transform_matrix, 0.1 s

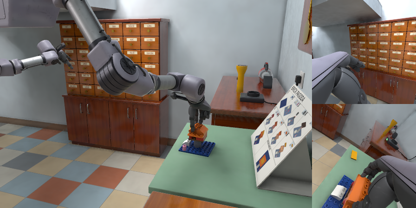R 438 -476 101, 1 2 -100, 99 16 2, 57, tips 15 12 124, 24 84 125, 5 84 125, -12 43 56, -28 40 51. L 511 436 293, 66 -9 -75, -46 -83 -30, 96, tips 15 12 123, 26 -105 124, 5 -106 125, -16 -106 122, -40 -102 103. Base. Camera -474 -919 496, 78 55 -29, 58 -82 -1
right matrix: -0.162 0.987 0.012 0.438 0.987 0.162 0.023 -0.476 0.021 0.015 -1.000 0.101; gripper: 0.057; thumb: 0.015 0.012 0.124; index: 0.024 0.084 0.125; middle: 0.005 0.084 0.125; ring: -0.012 0.043 0.056; little: -0.028 0.040 0.051
left matrix: 0.593 -0.464 0.658 0.511 -0.547 -0.832 -0.094 0.436 0.591 -0.305 -0.747 0.293; gripper: 0.096; thumb: 0.015 0.012 0.123; index: 0.026 -0.105 0.124; middle: 0.005 -0.106 0.125; ring: -0.016 -0.106 0.122; little: -0.040 -0.102 0.103
base: 0.000 0.000 0.000

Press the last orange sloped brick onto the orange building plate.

right matrix: -0.162 0.987 0.012 0.436 0.987 0.161 0.024 -0.474 0.022 0.015 -1.000 0.100; gripper: 0.042; thumb: 0.019 0.050 0.114; index: 0.022 0.062 0.122; middle: 0.005 0.064 0.120; little: -0.027 0.040 0.051
